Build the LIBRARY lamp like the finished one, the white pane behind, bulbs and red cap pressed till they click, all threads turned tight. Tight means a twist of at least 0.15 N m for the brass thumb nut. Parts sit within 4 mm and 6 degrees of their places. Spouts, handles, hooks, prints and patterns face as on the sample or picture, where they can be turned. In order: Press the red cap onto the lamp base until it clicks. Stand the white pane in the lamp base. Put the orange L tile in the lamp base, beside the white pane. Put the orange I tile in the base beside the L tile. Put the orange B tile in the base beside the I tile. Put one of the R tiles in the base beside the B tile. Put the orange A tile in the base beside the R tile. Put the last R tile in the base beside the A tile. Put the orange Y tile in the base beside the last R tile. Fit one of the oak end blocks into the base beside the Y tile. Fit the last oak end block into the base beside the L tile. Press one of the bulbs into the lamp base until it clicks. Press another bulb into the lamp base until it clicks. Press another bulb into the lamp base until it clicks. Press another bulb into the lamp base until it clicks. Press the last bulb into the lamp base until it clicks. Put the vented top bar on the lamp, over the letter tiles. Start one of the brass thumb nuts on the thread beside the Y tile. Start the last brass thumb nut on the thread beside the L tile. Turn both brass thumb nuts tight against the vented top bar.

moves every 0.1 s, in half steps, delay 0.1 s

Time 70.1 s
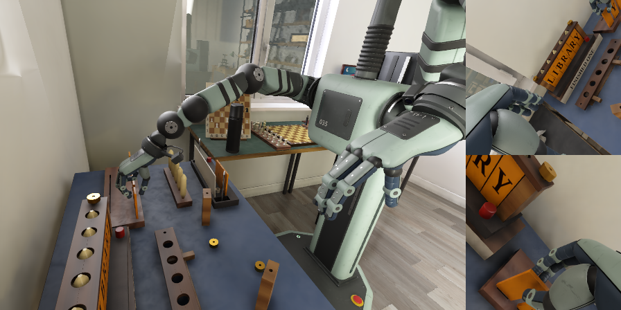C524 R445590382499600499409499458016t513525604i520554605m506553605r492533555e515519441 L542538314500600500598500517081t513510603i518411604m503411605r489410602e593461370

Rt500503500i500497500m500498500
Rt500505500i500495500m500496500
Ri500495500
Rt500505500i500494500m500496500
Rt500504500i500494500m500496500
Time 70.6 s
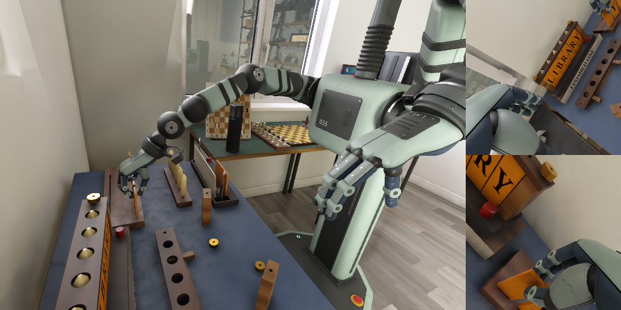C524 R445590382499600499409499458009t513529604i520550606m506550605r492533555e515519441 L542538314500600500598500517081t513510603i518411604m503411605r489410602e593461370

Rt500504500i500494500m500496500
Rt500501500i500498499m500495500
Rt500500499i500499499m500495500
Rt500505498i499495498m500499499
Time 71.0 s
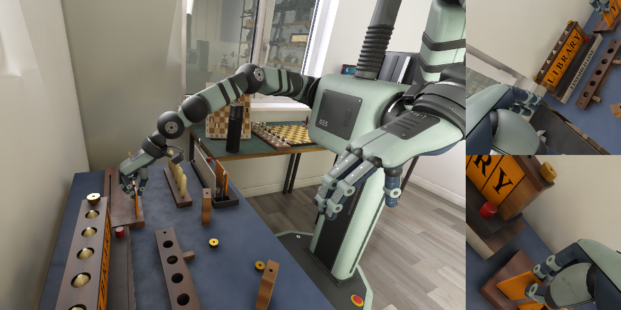C524 R445590382499600499409499458003t513530605i520544606m506545605r492533555e515519441 L542538314500600500598500517081t513510603i518411604m503411605r489410602e593461370

Rt501513496i499495498m499499498r500501499
Rt502519493i499494497m499497497r500500497
Rt502520493m499495497
R501494503i498493497r500500498
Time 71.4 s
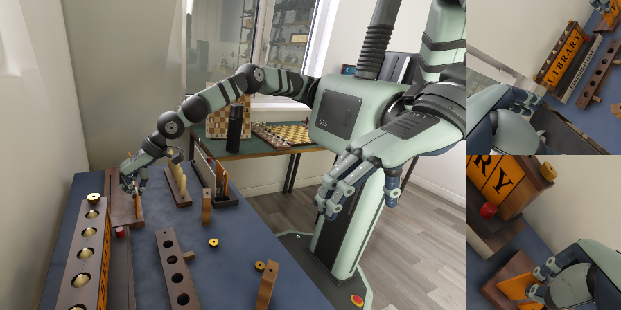C524 R445590382499600499409499458000t512530605i520542606m505544604r492534553e515519441 L542538314500600500598500517081t513510603i518411604m503411605r489410602e593461370

R501484503t502518493r500500498
R501474504m500496498r500500498
R503470505
R503474503r500500498
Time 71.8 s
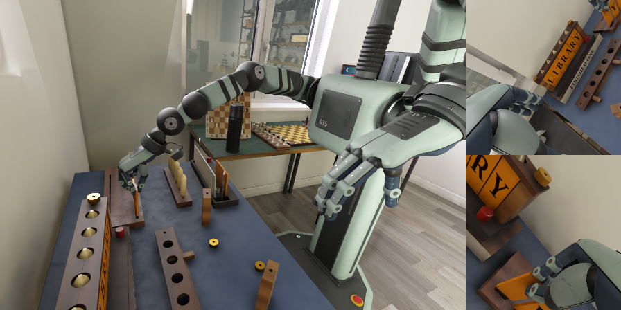C524 R445587382499600499409499458000t512531605i520542605m505545604r492534551e515517441 L542538314500600500598500517081t513510603i518411604m503411605r489410602e593461370

hold
hold
Ri499494498m499494497r500501498
hold
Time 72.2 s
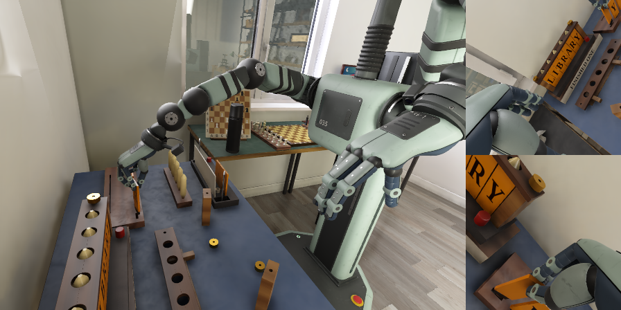C524 R445585382499600499409499458000t511531604i520542605m505545604r492534549e515515441 L542538314500600500598500517081t513510603i518411604m503411605r489410602e593461370

R503488505
R501470504
R503446505500494500500t504517494m500493497r500501499
R506422506500480500500
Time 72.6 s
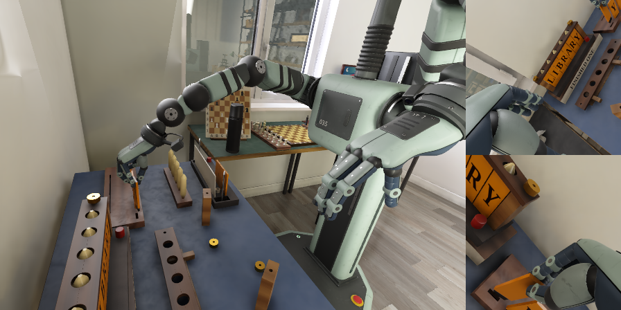C524 R445581382499600499409499458000t511531604i521542606m504545604r492535548e515513442 L542538314500600500598500517081t513510603i518411604m503411605r489410602e593461370

R513410519501462498500
R528420541501442498500
R543444559499430497500
R552470566498426499500
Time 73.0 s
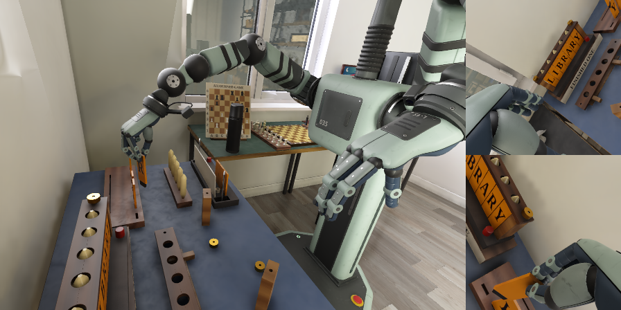C524 R449564387500600500428500430000t512531605i521542606m505545605r492536547e514499452 L542539314500600500598500517081t513510603i518411604m503411605r489410602e593461370

R552488566498424499500
R550496563501424498500
R547498560501426498500
R545498560500426500500
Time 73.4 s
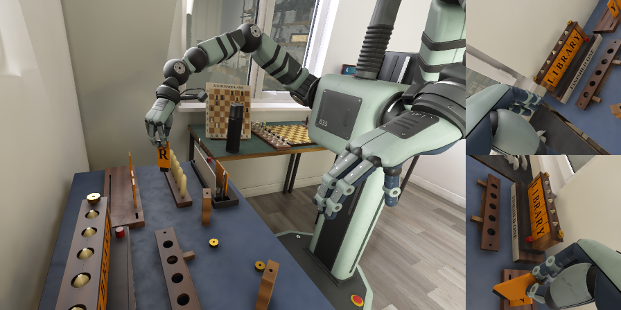C524 R459561401500600500476500403000t512531605i521542606m505545605r492536547e512490472 L542538314500600500598500517081t513510603i518411604m503411605r489410602e593461370

R545498560500424500500
R543498559501426498500i497493497m500493496r500501500
R544498557501426498500
R544498557500426500500
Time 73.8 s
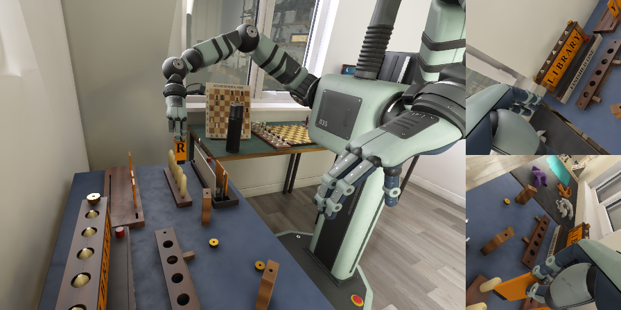C524 R467561412499600500524500403000t512531605i521543606m505545605r492536547e511490480 L542538314500600500598500517081t513510603i518411604m503411605r489410602e593461370

R544496557500426500500
R546496558500426500500
R547496560500426500500
R547496560500426500500
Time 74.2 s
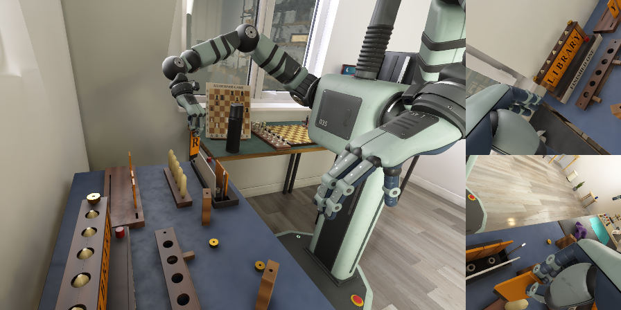C524 R478560426499600500577501436000t512532605i520544606m505545604r492537547e511490481 L542538314500600500598500517081t513510603i518411604m503411605r489410602e593461370

R550500563500426500500
R554508565500426500500
R550528559500426500500
R538562543500430500500
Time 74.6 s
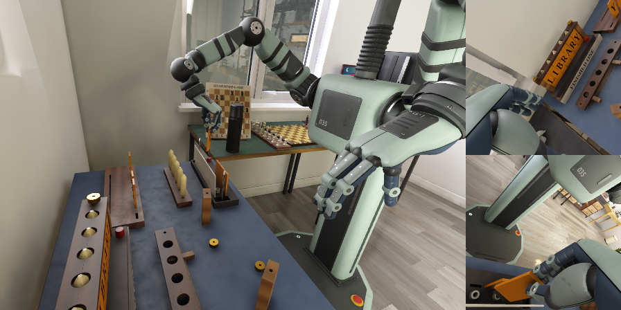C524 R488562439498600499599501486000t512532605i520544606m505545604r492537547e515485478 L542538314500600500598500517081t513510603i518411604m503411605r489410602e593461370

R526586524500444500500e511520406
R515588507500472500500
R506574500
R504554499499500502500
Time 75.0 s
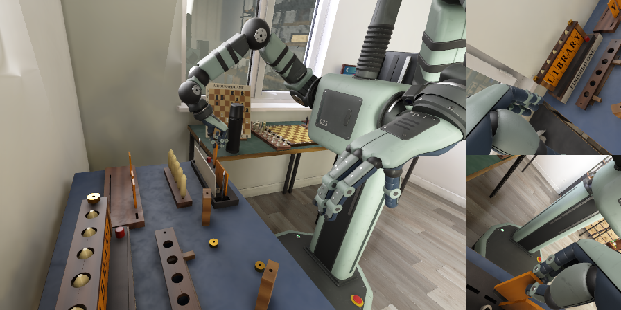C524 R492577443499600499598501519000t512532605i520544606m505545604r492537547e517487461 L542539314500600500598500517081t513510603i518411604m503411605r489410602e593461370

R502532501
hold
hold
R502498501
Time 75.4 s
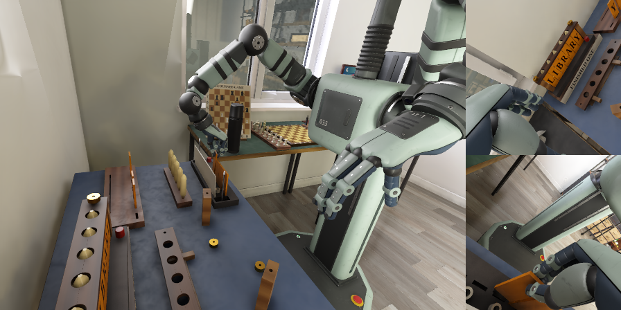C524 R493585443498600499598502519000t512532605i520544606m505545604r492537547e516492458 L542538314500600500598500517081t513510603i518411604m503411605r489410602e593461370

hold
R502498501501496498500
R501500498501488498500
R499502496501484496500
R499500496503484497500
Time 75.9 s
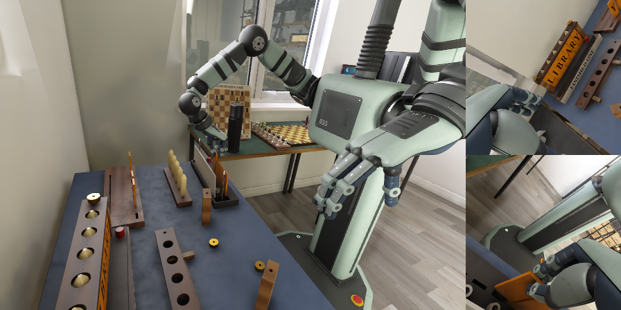C524 R493585442500600499597501524000t512532605i520544606m505545604r492537547e516492457 L542538314500600500598500517081t513510603i518411604m503411605r489410602e593461370

R501500498503486497500
R503500499501492498500
hold
hold
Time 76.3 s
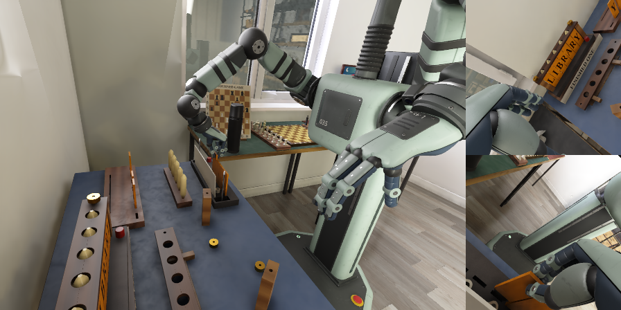C524 R493586442502600501595498532000t512532605i520544606m505545604r492537547e515494455 L542538314500600500598500517081t513510603i518411604m503411605r489410602e593461370

R501498503
R501500503
R501502503
R501506503
R501512503
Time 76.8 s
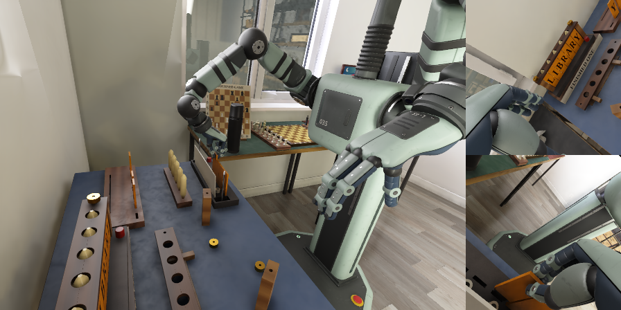C524 R493586442502600500595498532000t512532605i520544606m505545604r492537547e515494455 L542538314500600500598500517081t513510603i518411604m503411605r489410602e593461370

R501516503
R501516503
R501514503
hold
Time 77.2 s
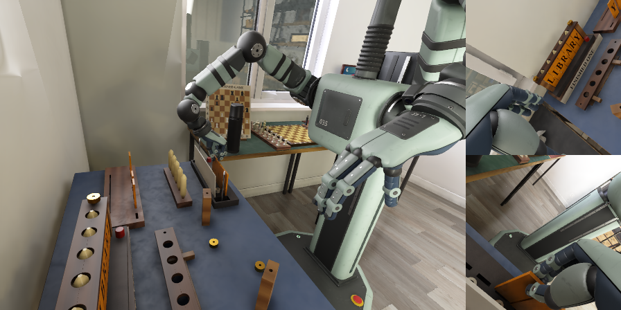C524 R493590442502600500595498532000t512532605i520544606m505545604r492537547e515497454 L542538314500600500598500517081t513510603i518411604m503411605r489410602e593461370

hold
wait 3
R502500501
R500500500
hold
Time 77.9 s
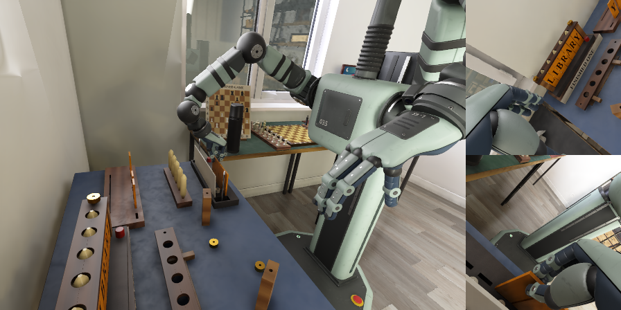C524 R493590442502600500595498532000t512532605i520544606m505545604r492537547e514497453 L542538314500600500598500517081t513510603i518411604m503411605r489410602e593461370

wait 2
R502500501t501510497i499495498m500496498
Rt500501500i500499500m500499500
Rt500499500i500501500m500501500
hold
Rt500500499i500502500m500501500
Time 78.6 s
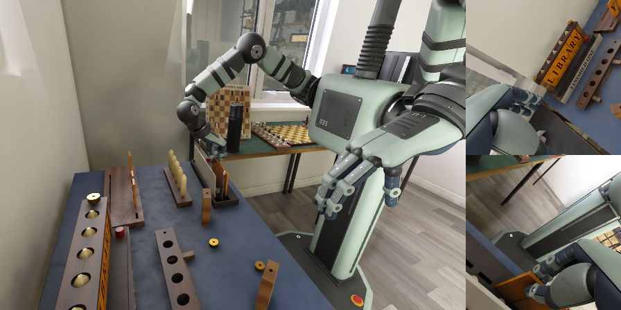C524 R492590441502600501595498532003t512530605i521545606m505546605r492537547e514497453 L542538314500600500598500517081t513510603i518411604m503411605r489410602e593461370

Rt500500499i500503500m500502500
Rt500496500i501509501m500505500
Rt501493499i500515498m500507500r500499504
Rt501494500i500514499r500497505
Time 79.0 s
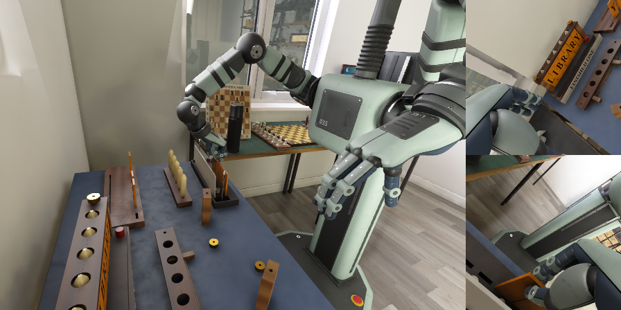C524 R492590442502600500595498532006t512528604i520545606m505548604r492537547e514498453 L542538314500600500598500517081t513510603i518411604m503411605r489410602e593461370

Rt500499500i500508499m500503501r500498506
Ri500500499r500499504
Ri500497500r500500503
R501492503t500501500r500500502
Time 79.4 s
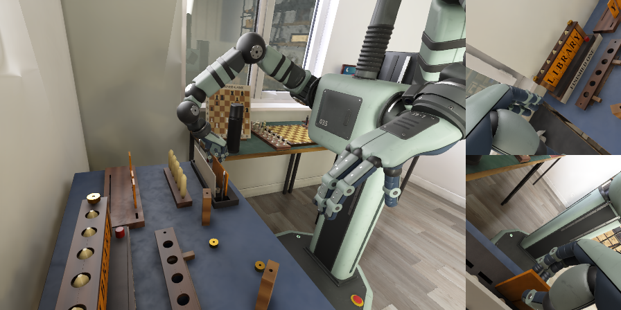C524 R492590441502600500595498532019t512524604i520557606m505554605r492534553e514498453 L542538314500600500598500517081t513510603i518411604m503411605r489410602e593461370

R501480503
R496466501500506500500
R484454499500522500500
R467452497499540502500
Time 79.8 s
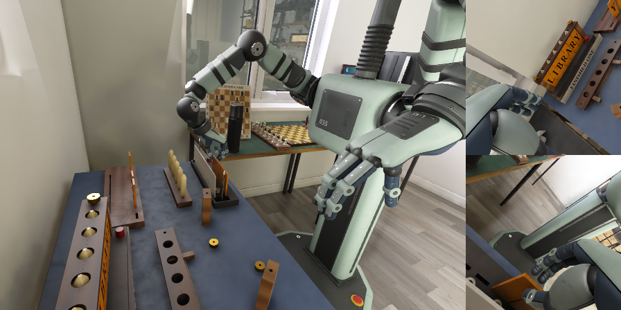C524 R492588442502600501595498531017t512525604i520554606m505554605r492534555e515495455 L542538314500600500598500517081t513510603i518411604m503411605r489410602e593461370

R448466497500556500500
R437480498500566500500
R437488498500570500500
R442492497500570500500
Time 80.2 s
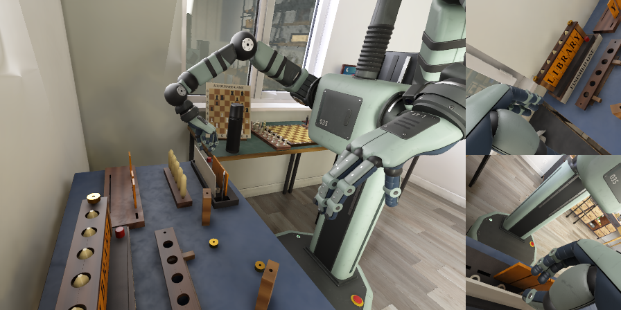C524 R484579440502600500600498498017t512525604i520554606m505554605r492534555e508497472 L542538314500600500598500517081t513510603i518411604m503411605r489410602e593461370

R446494497499568502500
R449496495499568502500
R449496493502570501500
R451498496502570501500
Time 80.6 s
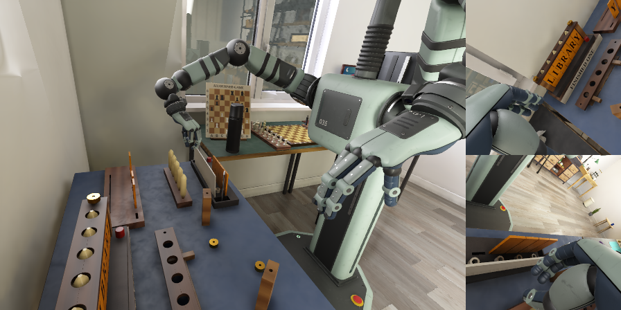C524 R469577440501600499582498443017t512525604i520554605m505554605r492534555e505502484 L542538314500600500598500517081t513510603i518411604m503411605r489410602e593461370

R453498497499568502500
R451498496499568502500
R453498497500568500500
R453498495500570500500
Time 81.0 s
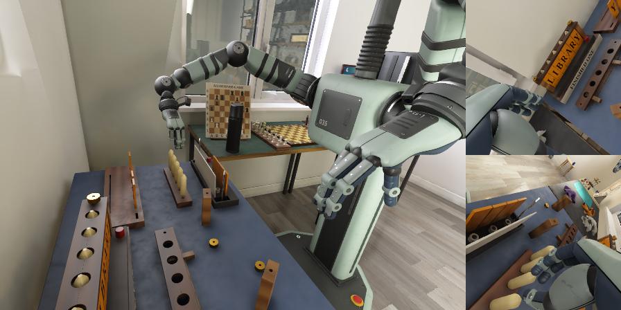C524 R458577439500600499543499410017t512525604i520554605m505554605r492534555e505503490 L542538314500600500598500517081t513510603i518411604m503411605r489410602e593461370

R451498494501570503500
R451500494501568503500e503498510
R451500496502568501500
R448500497500570500500
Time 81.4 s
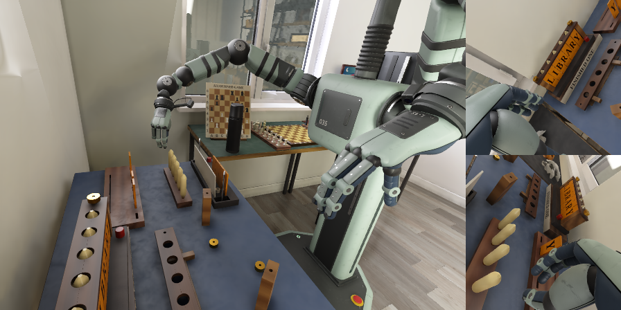C524 R447577437500600499492499400017t512525604i520554605m505554605r492534555e506502494 L542538314500600500598500517081t513510603i518411604m503411605r489410602e593461370

R447500495500568500500
R445502494502568501500
R441502493501570503500
R437504493501568503500
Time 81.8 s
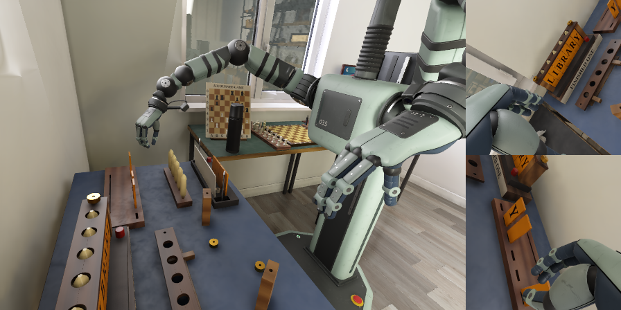C524 R437578437500600499449499414017t512525604i520554605m505554605r492534555e505502491 L542538314500600500598500517081t513510603i518411604m503411605r489410602e593462370

R436510495502564501500
R447516495500552500500
R468522495500532500500
R487520500499516502500
